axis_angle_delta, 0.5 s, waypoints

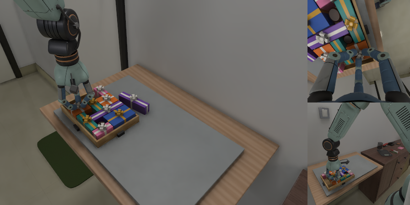R 349 273 71, -1 -1 -100, -71 70 0, 16, tips 0 -13 146, 13 9 146, -16 8 146. Base. Camera 222 -293 528, 46 61 -64, 81 -58 2

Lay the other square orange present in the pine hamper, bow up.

gripper: 2.3; thumb: 0.0 -0.5 0.0; index: 0.4 0.2 0.0; middle: -0.4 0.3 0.0
base: 0.0 0.0 0.0
